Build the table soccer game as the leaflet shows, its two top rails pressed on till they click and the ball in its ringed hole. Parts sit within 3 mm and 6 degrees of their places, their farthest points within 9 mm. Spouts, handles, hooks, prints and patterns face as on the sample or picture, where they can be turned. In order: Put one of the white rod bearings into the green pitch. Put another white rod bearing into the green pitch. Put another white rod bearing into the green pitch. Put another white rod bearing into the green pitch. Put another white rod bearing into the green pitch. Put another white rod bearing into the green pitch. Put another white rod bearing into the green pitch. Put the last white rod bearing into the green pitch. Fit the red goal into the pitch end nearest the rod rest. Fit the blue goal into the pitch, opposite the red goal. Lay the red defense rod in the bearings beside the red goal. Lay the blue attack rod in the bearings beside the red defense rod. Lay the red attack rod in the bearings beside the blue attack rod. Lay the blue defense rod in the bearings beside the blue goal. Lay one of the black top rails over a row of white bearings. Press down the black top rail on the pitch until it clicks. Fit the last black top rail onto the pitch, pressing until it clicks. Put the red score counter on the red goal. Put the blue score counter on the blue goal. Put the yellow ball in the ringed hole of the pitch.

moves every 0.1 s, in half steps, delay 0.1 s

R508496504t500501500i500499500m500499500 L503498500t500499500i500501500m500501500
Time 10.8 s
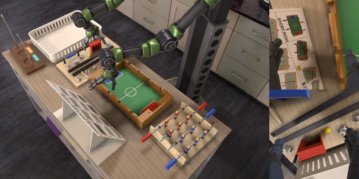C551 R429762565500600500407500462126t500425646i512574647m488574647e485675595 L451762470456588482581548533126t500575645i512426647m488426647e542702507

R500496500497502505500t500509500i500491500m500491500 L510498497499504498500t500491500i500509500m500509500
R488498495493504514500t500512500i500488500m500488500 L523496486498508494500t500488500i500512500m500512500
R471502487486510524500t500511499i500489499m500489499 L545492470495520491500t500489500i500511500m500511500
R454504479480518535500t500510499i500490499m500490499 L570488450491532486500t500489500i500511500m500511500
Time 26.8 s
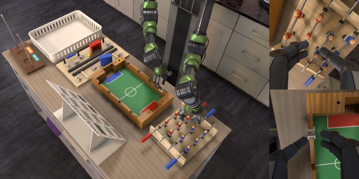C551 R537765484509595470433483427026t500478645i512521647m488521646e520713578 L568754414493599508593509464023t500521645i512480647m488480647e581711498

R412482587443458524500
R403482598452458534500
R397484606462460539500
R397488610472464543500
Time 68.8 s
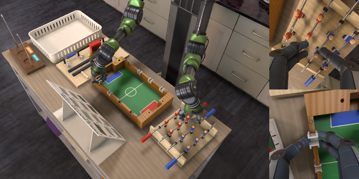C551 R444769490495599514575494566014t500484644i512514646m488515647e496706573 L568754414493599508593509464023t500521645i512480647m488480647e581711498

R501514502
R501514502
R501514504
R499512504
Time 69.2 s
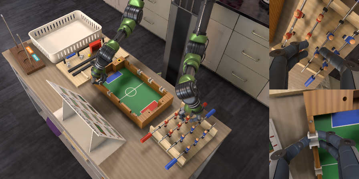C551 R444772490495599515575494566014t500484644i512514646m488515647e495705572 L568754414493599508593509464023t500521645i512480647m488480647e581711498

R499512504
R499514504
R501514504
R501512502
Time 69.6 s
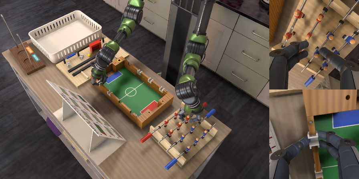C551 R444775490495599515575494565014t500484644i512514646m488515647e495705572 L568754414493599508593509464023t500521645i512480647m488480647e581711498

R501508502
hold
hold
Rt500513495m500486494
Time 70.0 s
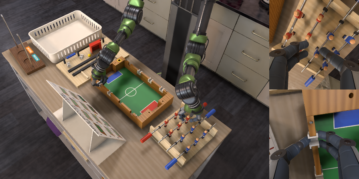C551 R444776490495599514575494566015t500483645i512515647m488516647e495705572 L568754414493599508593509464023t500521645i512480647m488480647e581711498

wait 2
Rt500507498i500494498m500493498
Rt500501500i500500501m500500501
Rt500499500i500502500m500502500
Rt500497500i500503500m500502500
Rt500496499i500503499m500503499
Rt500497500i500503500m500503500
Ri500504500m500504500
Rm500503500
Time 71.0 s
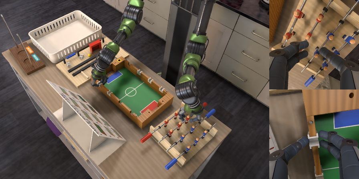C551 R444776490495599514575494566022t500479644i512518646m488519647e495705572 L568754414493599508593509464023t500521645i512480647m488480647e581711498

R501492504t500499501
R501484504
R497468505i500501500
R492452509t500499500
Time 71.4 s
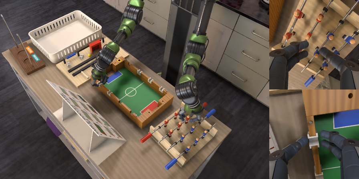C551 R444775490495599514575494566026t500478645i512521647m488521647e495705572 L568754414493599508593509464023t500521645i512480647m488480647e581711498

R478444522500504500500
R458446539500506500500
R431456560500510500500
R407468578500512500500
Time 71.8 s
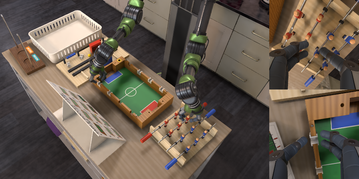C551 R440767493495599514577494564027t500477645i512521647m488521647e494707575 L568754414493599508593509464023t500521645i512480647m488480647e581711498

R394478590498514501500
R387484595499516503500
R386490597499516503500
R386498597501516502500
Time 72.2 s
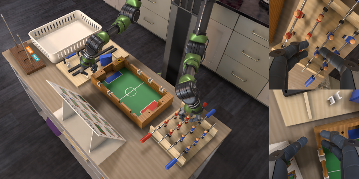C551 R423763507496599514582495558027t500477645i512521647m488521647e488709582 L568754414493599508593509464023t500521645i512480647m488480647e581711498

R386508597501516502500
R386516597501516502500
R386524597501516502500
R385528595499514503500
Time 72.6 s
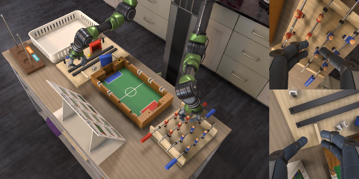C551 R404765522497599515586495550027t500477645i512521647m488521647e480708587 L568754414493599508593509464023t500521645i512480647m488480647e581711498

R394532588499512503500
R408538580499512503500
R431540562
R456536541501506502500
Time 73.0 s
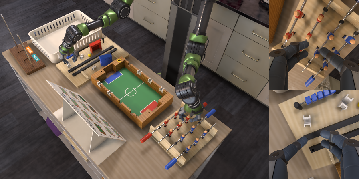C551 R387770536497599514590496544027t500477645i512521647m488521647e472704590 L568754414493600508593509464023t500521645i512480647m488480647e581711498

R478526522
R491514511
hold
hold
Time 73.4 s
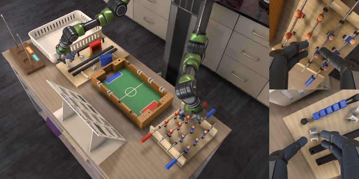C551 R383775540497599515591496542027t500477645i512521647m488521647e469703590 L568754414493600508593509464023t500521645i512480647m488480647e581711498

hold
R503506501
R504516501
R504530501499498503500
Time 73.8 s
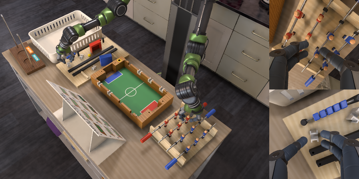C551 R383776540497599515591497542027t500477645i512521647m488521647e469703590 L568754414493600508593509464023t500521645i512480647m488480647e581711498

R504540501
R504540501
R503532501
R503518501500500500500
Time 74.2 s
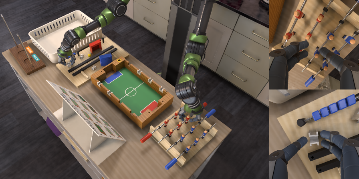C551 R384782539496599514590498543027t500477645i512521647m488521647e469702589 L568754414493600508593509464023t500521645i512480647m488480647e581711498

R501508502
hold
hold
hold
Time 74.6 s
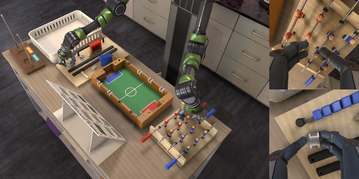C551 R383784539496599515590497543027t500477645i512521647m488521647e468701588 L568754414493600508593509464023t500521645i512480647m488480647e581711498

hold
R503498503t500505500i500495500m500494500
hold
Rt500505500i500495500m500494500
Rt500505500i500495500m500494500
Rt500501500i500495500m500494500
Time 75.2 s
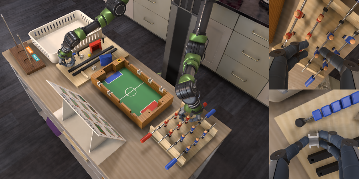C551 R384784539496599515590497543018t500482646i512517647m488516647e468701588 L568754414493600508593509464023t500521645i512480647m488480647e581711498

Rt500501499i500499499m500498499
Rt500507497i500496498m500494497
Rt500514495i500492497m500491496
Rt500517493i500489496m500488495
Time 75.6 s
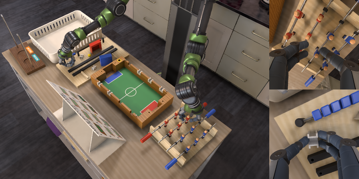C551 R384784539496599515590497543015t500482645i512515646m488514647e468701588 L568754414493600508593509464023t500521645i512480647m488480647e581711498

Rm500487495
R501492504i500489496
R501482504
R507464502
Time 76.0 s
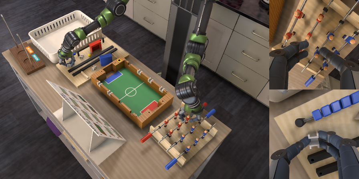C551 R384783539496599515590497543013t500484644i512515646m488515647e468701589 L568754414493600508593509464023t500521645i512480647m488480647e581711498

R519444500
R542426499
R571416500
R598412498500498500500
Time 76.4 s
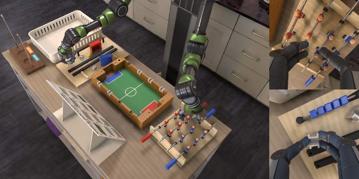C551 R387775539496599514590498543013t500484644i512515646m488515647e475708592 L568754414494600508593509464023t500521645i512480647m488480647e581711498

R619412498
R631416496500496500500
R637424496500496500500
R642440497500494500500
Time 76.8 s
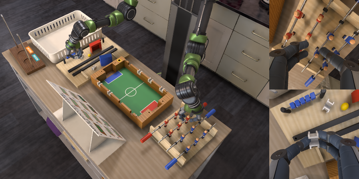C551 R409759538495599514590499544013t500484644i512515646m488515647e489717598 L568754414493599508593509464023t500521645i512480647m488480647e581711498

R648458497500494500500
R652476496500492500500
R656488495502490499500
R656496497501488497500
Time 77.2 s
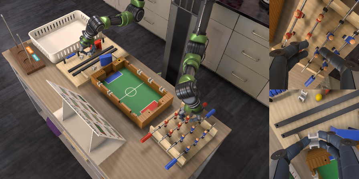C551 R429754537493599513588500548013t500484644i512515646m488515647e502722604 L568754414493599508593509464023t500521645i512480647m488480647e581711498

R658502496501486497500
R656508497499484498500
R656516497501482497500
R654526495501480497500
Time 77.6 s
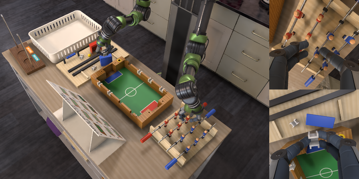C551 R455754536492599513584499555013t500484644i512515646m488515647e513725612 L568754414493599508593509464023t500521645i512480647m488480647e581711498

R654532495501478497500
R644540496501478497500
R627546497501480497500t500514495m500486494
R599548500501484497500
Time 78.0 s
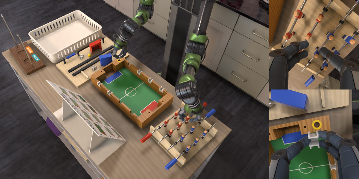C551 R479760535491599513577498564013t500484644i512515646m488515647e518727620 L568754414493599508593509464023t500521645i512480647m488480647e581711498

R565544500
R534532502499494496500
R515518501
hold
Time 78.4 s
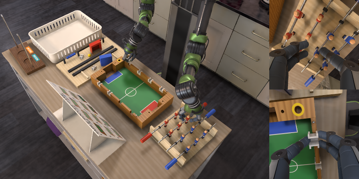C551 R490766534491599513573497569014t500484645i512515646m488514647e519727623 L568754414493599508593509464023t500521645i512480647m488480647e581711498

hold
hold
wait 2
R499502504
R499506504
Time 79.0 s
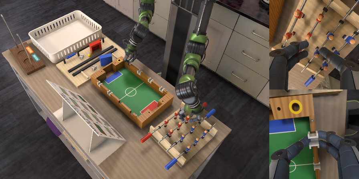C551 R490767534492599513572497569014t500484645i512515646m488514647e519727624 L568754414493599508593509464023t500521645i512480647m488480647e581711498

R499510504502502499500
R499512504
R499512503
R501514502
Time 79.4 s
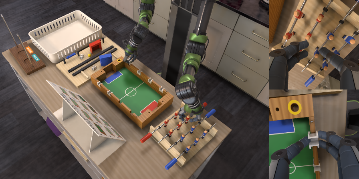C551 R490769535493599514573496568014t500484645i512515646m488514647e519727623 L568754414493599508593509464023t500521645i512480647m488480647e581711498

R501514502
R501514504
R499514504
R499514504
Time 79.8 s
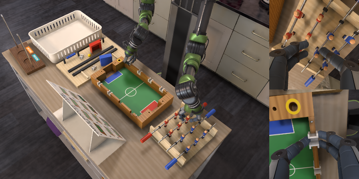C551 R490771535493599514573496568014t500484645i512515646m488514647e519727624 L568754414493599508593509464023t500521645i512480647m488480647e581711498

R499514503
R501514502
R501514502
R501514502
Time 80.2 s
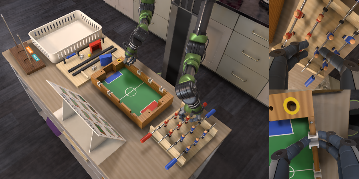C551 R490774534493599514573496568014t500484645i512515646m488514647e520727624 L568754414493599508593509464023t500521645i512480647m488480647e581711498

R501514504
hold
hold
hold
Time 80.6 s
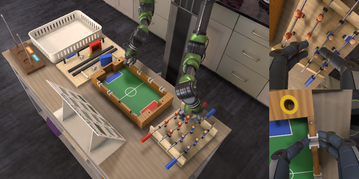C551 R490776535493599514573496568014t500484645i512515646m488514647e520727624 L568754414493599508593509464023t500521645i512480647m488480647e581711498

hold
Rt500511496i500491497m500490496
Rt500504499i500497499m500496499
Rt500499500i500501500m500501500
Rt500498500i500502500m500502500
R499500503t500497500i500503500m500503500
Rt500497500i500503500m500503500
